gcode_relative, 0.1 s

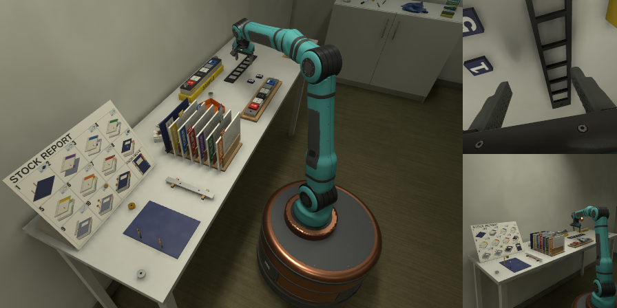R 599 -568 91, 5 -40 -92, 99 -10 10, 76. Camera 184 938 873, 22 -68 -70, -95 -31 1

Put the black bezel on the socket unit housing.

G91 G1 X5.2 Y-2.2 Z-4.4 A-0.2 B0.6 C0.0 S75.7
